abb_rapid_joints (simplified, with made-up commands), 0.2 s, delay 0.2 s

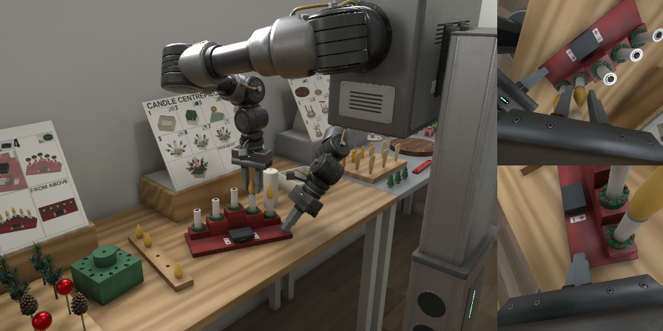R joints 52 12 -125 103 2 -48 73, 326 54 812, 29 55 -78, 88 -48 0, 0. L joints 80 12 -111 104 -70 -15 104, 426 92 923, 0 1 -100, 97 23 0, 29. Torso joints 881. Base. Camera -339 942 1432, 63 -69 -36, -74 -67 -2
T_ROB_R: MoveAbsJ [52.5,12.4,-124.8,102.8,2.2,-48.0,73.5], v10, fine, tool0;
T_ROB_R: g_MoveTo 0.0;
T_ROB_L: MoveAbsJ [80.2,11.7,-110.9,103.6,-70.1,-14.8,104.3], v10, fine, tool0;
T_ROB_L: g_MoveTo 28.6;
Set_torso [880.6];
Set_base [0.0,0.0,0.0];

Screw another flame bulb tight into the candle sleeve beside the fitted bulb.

T_ROB_R: MoveAbsJ [52.2,12.2,-124.8,102.0,1.9,-47.6,73.7], v20, fine, tool0;
T_ROB_R: g_MoveTo 0.1;
T_ROB_L: MoveAbsJ [79.0,12.0,-109.1,103.1,-71.8,-15.3,136.9], v40, fine, tool0;
T_ROB_L: g_MoveTo 0.0;
